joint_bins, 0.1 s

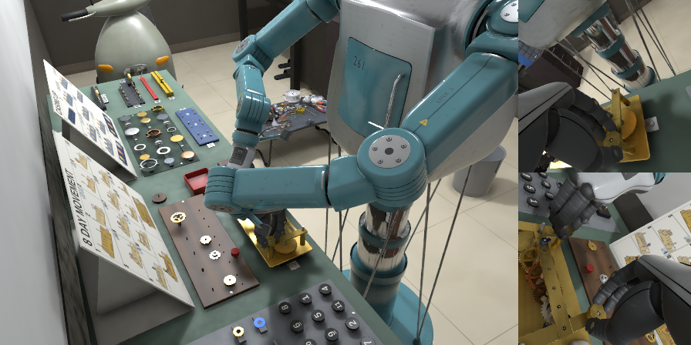R joints 44 35 -73 109 27 -60 38, 414 -68 82, 0 -1 -100, 80 59 -1, 17, tips 16 31 124, 23 63 125, 6 63 124. L joints 65 12 -82 56 101 -89 -112, 415 74 82, 0 1 -100, 89 46 1, 17, tips 15 -31 124, 24 -63 125, 6 -62 124. Torso joints 432. Base. Camera 692 640 717, -34 -73 -59, -89 45 -4

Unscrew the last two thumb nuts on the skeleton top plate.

141 130 117 117 168 144 77 5 128 128 128 128 128 128 128 128 128 123 141 131 146 127 149 159 5 128 128 128 128 128 128 128 128 128 129 128 128 128
